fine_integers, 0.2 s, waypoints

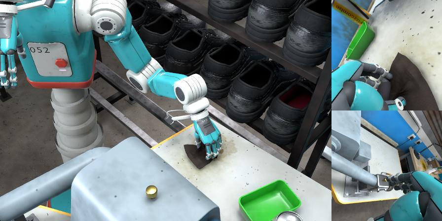R 345 34 1107, 0 0 -100, 100 0 0, 63, tips 10 -8 81, 14 69 82, 3 70 83, -8 70 80, -19 69 68. L 257 384 770, 1 1 -100, -83 -56 -2, 28, tips 10 -12 82, 14 -50 83, 3 -49 82, -8 -45 80, -18 -46 72. Camera 868 286 1550, -69 0 -72, 0 100 1
34516,3380,110723,22228,22199,-42,6340,982,-761,8133,1394,6941,8211,259,6984,8273,-829,7005,8029,-1858,6864,6762,25658,38443,77044,-27619,14642,-108,2774,998,-1207,8164,1374,-5039,8282,281,-4903,8202,-810,-4494,8025,-1843,-4610,7184

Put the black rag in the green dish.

34494,3376,110739,22224,22200,-19,6340,982,-761,8133,1394,6941,8211,259,6983,8273,-830,7005,8029,-1858,6863,6762,26082,40402,76958,-27608,14644,-138,2879,997,-1327,8143,1379,-5139,8285,281,-4987,8234,-811,-4488,8027,-1836,-4599,7183
